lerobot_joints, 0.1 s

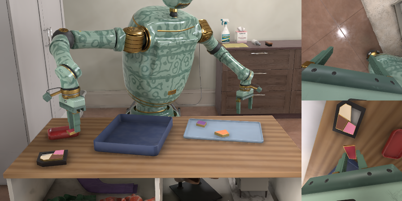R joints 94 111 -91 92 123 -88 96, 311 -649 739, 0 1 -100, -100 1 0, 28. L joints -30 55 17 113 72 -77 33, 286 491 512, 2 0 -100, 0 -100 0, 110. Torso joints 114. Camera 1399 -1224 1216, -72 63 -30, 67 75 -3
{"right_j1.pos": 93.9, "right_j2.pos": 110.9, "right_j3.pos": -90.6, "right_j4.pos": 91.9, "right_j5.pos": 122.6, "right_j6.pos": -87.8, "right_j7.pos": 96.0, "right_grip.pos": 25, "left_j1.pos": -29.8, "left_j2.pos": 55.4, "left_j3.pos": 16.6, "left_j4.pos": 112.5, "left_j5.pos": 72.4, "left_j6.pos": -76.8, "left_j7.pos": 32.8, "left_grip.pos": 100, "t1.pos": 114.5}

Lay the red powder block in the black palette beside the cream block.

{"right_j1.pos": 94.3, "right_j2.pos": 108.9, "right_j3.pos": -92.7, "right_j4.pos": 79.1, "right_j5.pos": 125.5, "right_j6.pos": -87.3, "right_j7.pos": 92.0, "right_grip.pos": 23, "left_j1.pos": -29.8, "left_j2.pos": 55.4, "left_j3.pos": 16.5, "left_j4.pos": 112.5, "left_j5.pos": 72.4, "left_j6.pos": -76.8, "left_j7.pos": 32.8, "left_grip.pos": 100, "t1.pos": 114.9}
